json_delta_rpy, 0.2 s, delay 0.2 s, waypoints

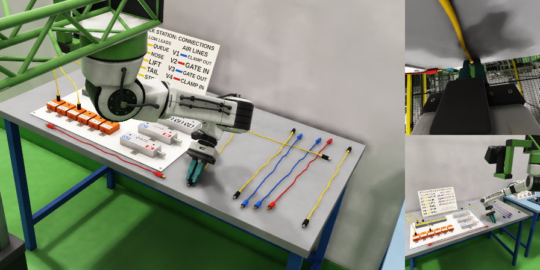R 713 -13 869, -71 -4 -71, 6 -100 0, 15. Base. Camera -378 -591 1813, 76 39 -53, 50 -86 8

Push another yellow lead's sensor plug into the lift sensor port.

{"arm": {"position": {"x": 5.8, "y": 5.5, "z": 23.1}, "rotation": {"roll": -0.1, "pitch": -0.5, "yaw": -0.6}, "grip": 0.01}, "base": {"forward": 0.0, "left": 0.1, "turn_left": 0.0}}
